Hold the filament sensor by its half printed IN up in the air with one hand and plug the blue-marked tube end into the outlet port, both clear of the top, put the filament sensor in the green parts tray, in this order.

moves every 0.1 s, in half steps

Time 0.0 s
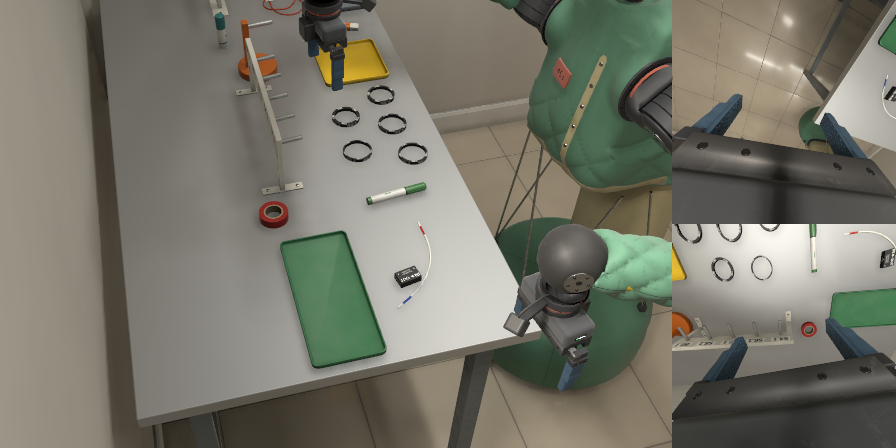C546 R494733572500600500539500408110e504697697 L575749418500600500461500592110e697724429

R501498503500500500460 L501496503
R504500497501494498460
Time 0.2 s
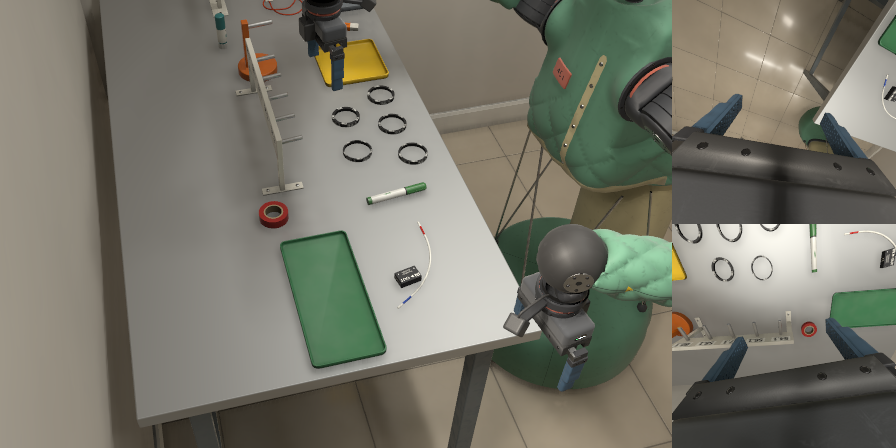C546 R494733572500600500539500408110e504697697 L575749418500600500461500592110e697724429

R508506493502486496460
R514514480503472495462
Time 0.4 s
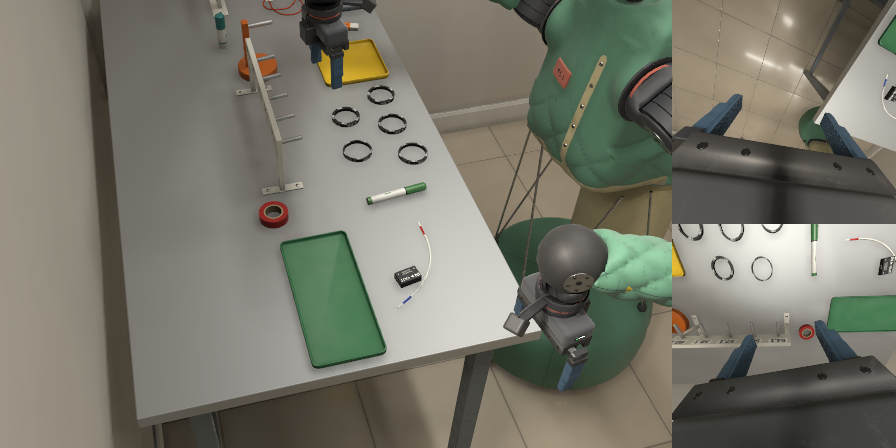C546 R494734571502600501545500411072e503698696 L575749418500600500461500592110e697724429

R521522466504454491500
R529528456508442488500e479524427
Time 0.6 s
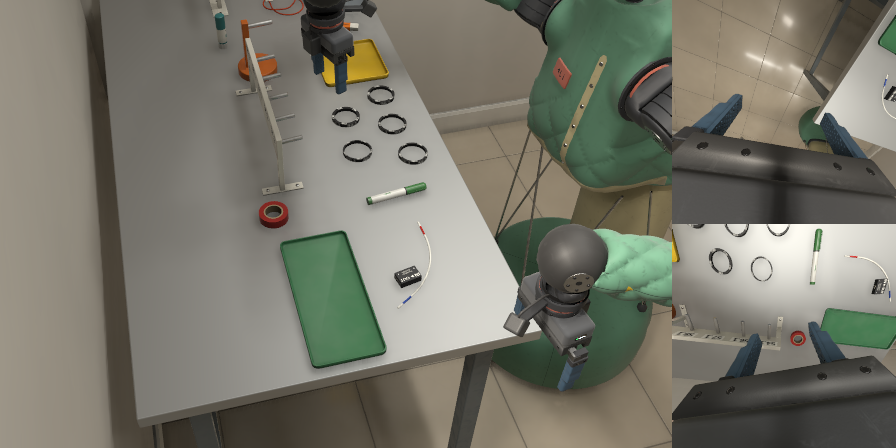C546 R497737567505600504561500421066e502700692 L575749418500600500461500592110e697724429

R530534453511436487500e480524414
R530534453512436490500e482524411
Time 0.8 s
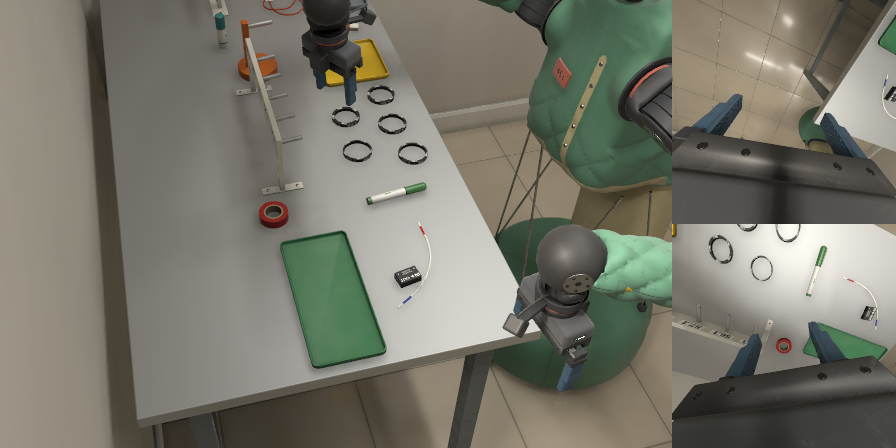C546 R500741561508599510577500437066e500702684 L575749418500600500461500592110e697724429

R532534453513436491500e494502410
R532530453514438494500e504484411
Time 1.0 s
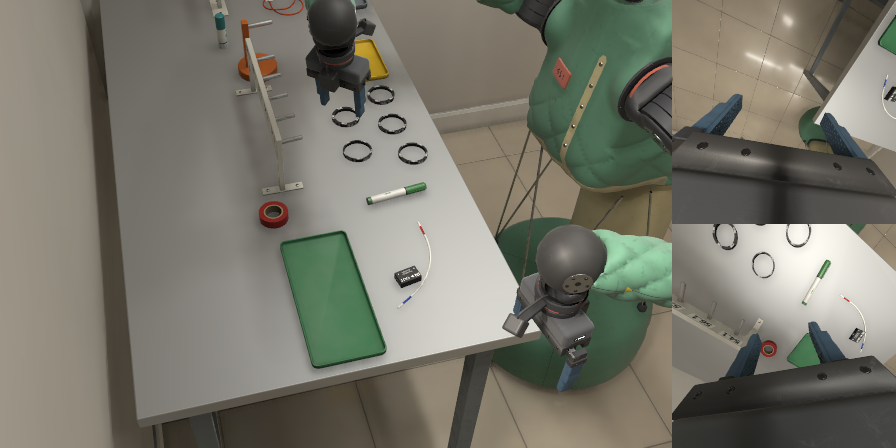C546 R503745556508598516590500456066e499702676 L574749418500600500461500592110e697723429

R532530453513436496500e513470406
R531532451515436496500e519466404
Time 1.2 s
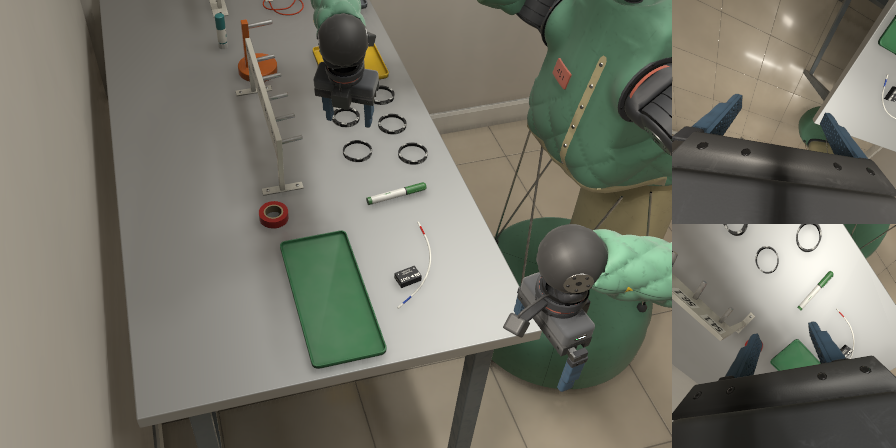C546 R506748551505597523598500478066e500699668 L575749418500600500461500592110e697724429

R530532453514436498500e528454404
R528534453515436501500e527468406
